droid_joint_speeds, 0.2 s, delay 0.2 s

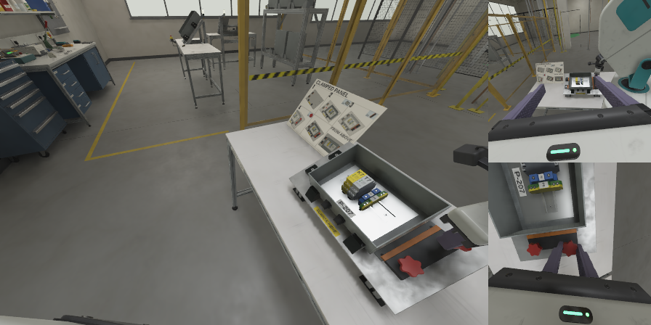R joints 117 80 -107 138 -102 105 -139, 348 -395 210, 21 -37 -91, 19 -89 41, 34. L joints 32 84 59 125 -38 84 22, 206 223 583, 58 -76 -29, -79 -62 3, 128. Torso joints 392. Base. Camera 152 12 546, 72 11 -68, 15 -99 0

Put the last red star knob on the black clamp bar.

[-0.07, 0.03, -0.04, -0.02, -0.11, -0.07, -0.03, 0.82, 0.00, 0.00, 0.00, 0.00, 0.00, 0.00, 0.00, 0.00, 0.000, 0.000, 0.000, 0.00]
